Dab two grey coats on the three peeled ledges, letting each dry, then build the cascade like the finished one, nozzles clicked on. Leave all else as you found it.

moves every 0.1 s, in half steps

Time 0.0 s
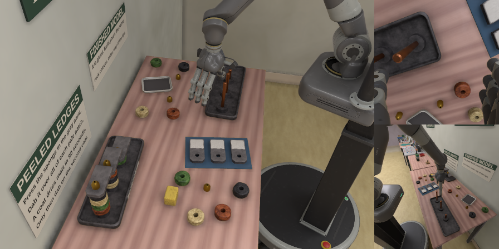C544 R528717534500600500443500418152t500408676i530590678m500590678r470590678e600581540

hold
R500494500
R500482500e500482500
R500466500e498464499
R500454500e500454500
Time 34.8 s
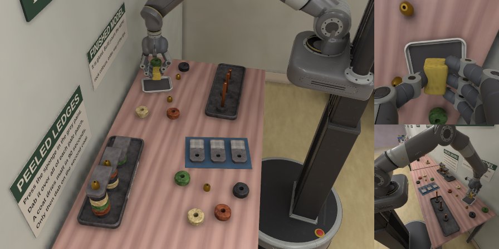C544 R470732584500600500400500500025t500475677i530522679m500523678r470522678e545603562

hold
hold
hold
hold
hold
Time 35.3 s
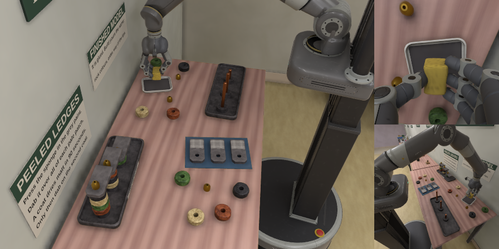C544 R470732584500600500400500500025t500475677i530522679m500523678r470522678e545603562

hold
hold
hold
hold
hold
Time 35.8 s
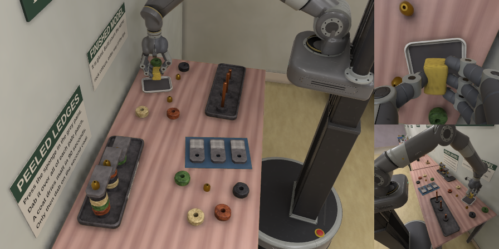C544 R470732584500600500400500500025t500475677i530522679m500523678r470522678e545603562

hold
hold
hold
hold
hold
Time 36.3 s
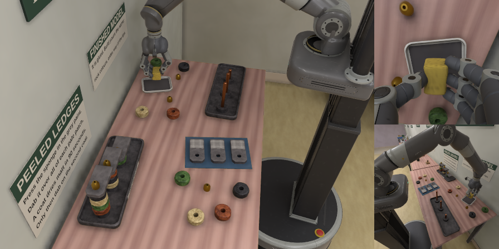C544 R470732584500600500400500500025t500475677i530522679m500523678r470522678e545603562

hold
hold
hold
hold
hold
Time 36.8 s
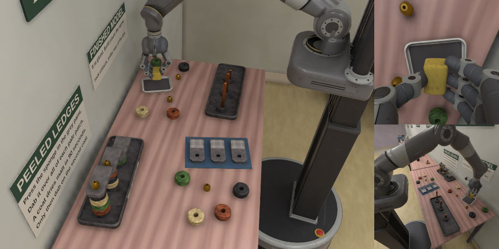C544 R470732584500600500400500500025t500475677i530522679m500523678r470522678e545603562

hold
hold
hold
hold
hold
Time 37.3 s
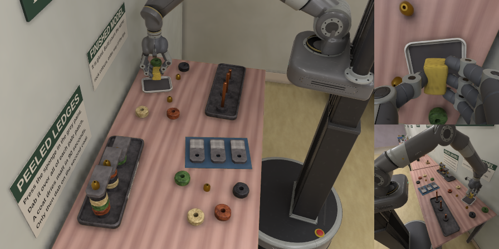C544 R470732584500600500400500500025t500475677i530522679m500523678r470522678e545603562

hold
hold
hold
hold
hold
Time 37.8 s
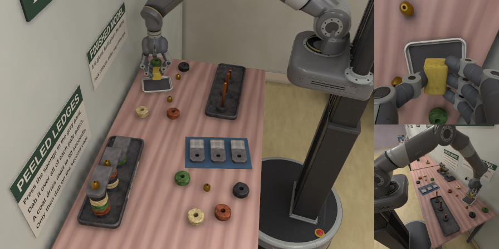C544 R470732584500600500400500500025t500475677i530522679m500523678r470522678e545603562

hold
hold
hold
hold
hold
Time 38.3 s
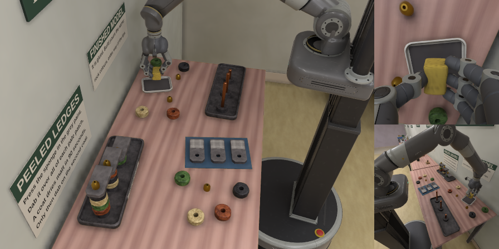C544 R470732584500600500400500500025t500475677i530522679m500523678r470522678e545603562

hold
hold
hold
hold
hold
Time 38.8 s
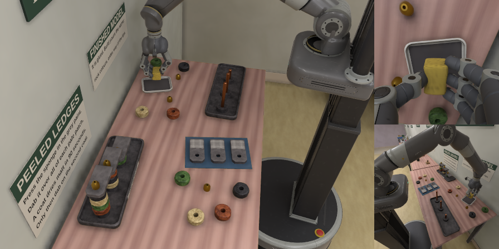C544 R470732584500600500400500500025t500475677i530522679m500523678r470522678e545603562

hold
hold
hold
hold
hold
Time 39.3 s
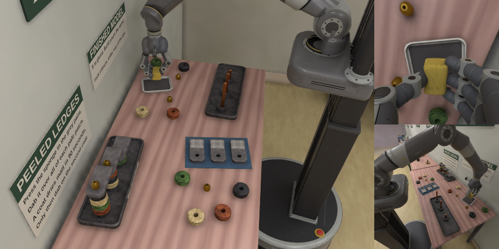C544 R470732584500600500400500500025t500475677i530522679m500523678r470522678e545603562

hold
hold
hold
hold
hold
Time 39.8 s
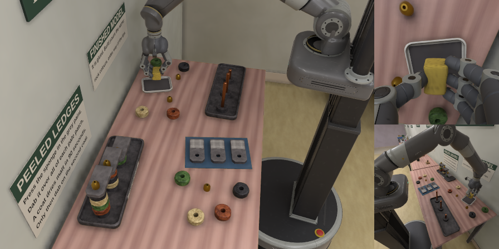C544 R470732584500600500400500500025t500475677i530522679m500523678r470522678e545603562

hold
hold
hold
hold
hold
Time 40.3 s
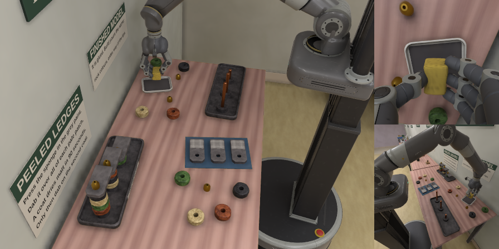C544 R470732584500600500400500500025t500475677i530522679m500523678r470522678e545603562

hold
hold
hold
hold
hold
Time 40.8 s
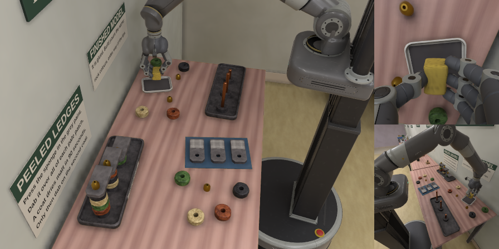C544 R470732584500600500400500500025t500475677i530522679m500523678r470522678e545603562

hold
hold
hold
hold
hold
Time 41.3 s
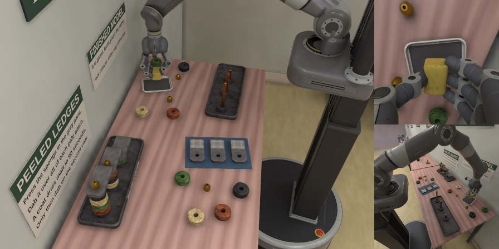C544 R470732584500600500400500500025t500475677i530522679m500523678r470522678e545603562

hold
hold
hold
hold
hold
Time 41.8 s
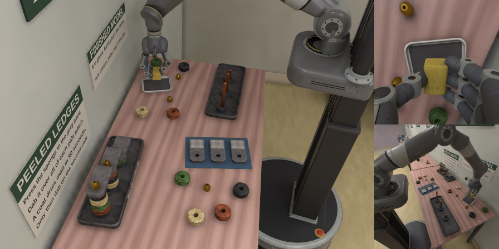C544 R470732584500600500400500500025t500475677i530522679m500523678r470522678e545603562

hold
hold
hold
hold
hold
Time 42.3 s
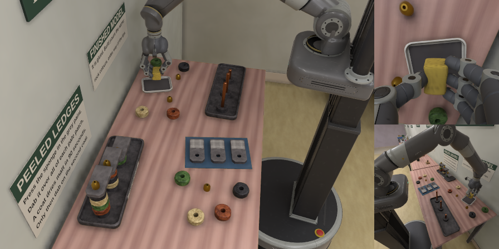C544 R470732584500600500400500500025t500475677i530522679m500523678r470522678e545603562

hold
hold
hold
hold
hold
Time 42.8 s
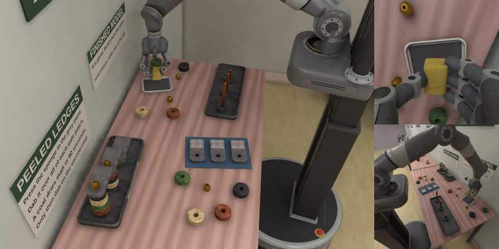C544 R470732584500600500400500500025t500475677i530522679m500523678r470522678e545603562

hold
hold
hold
hold
hold
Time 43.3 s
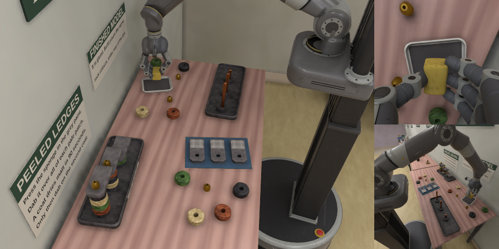C544 R470732584500600500400500500025t500475677i530522679m500523678r470522678e545603562

hold
hold
hold
hold
hold
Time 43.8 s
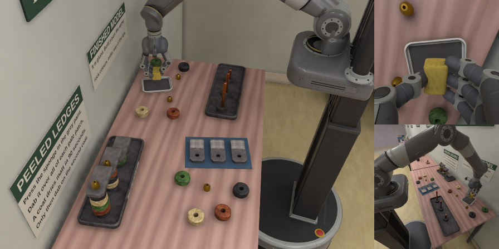C544 R470732584500600500400500500025t500475677i530522679m500523678r470522678e545603562

hold
hold
hold
hold
hold
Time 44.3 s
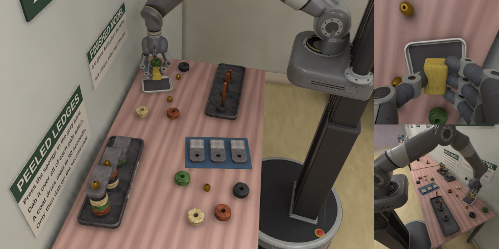C544 R470732584500600500400500500025t500475677i530522679m500523678r470522678e545603562

hold
hold
hold
hold
hold
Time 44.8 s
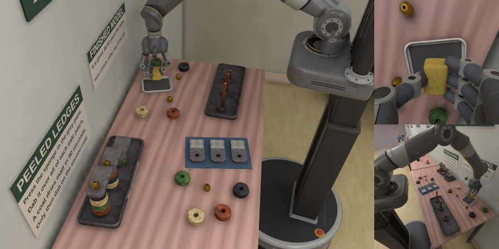C544 R470732584500600500400500500025t500475677i530522679m500523678r470522678e545603562

hold
hold
hold
hold
hold
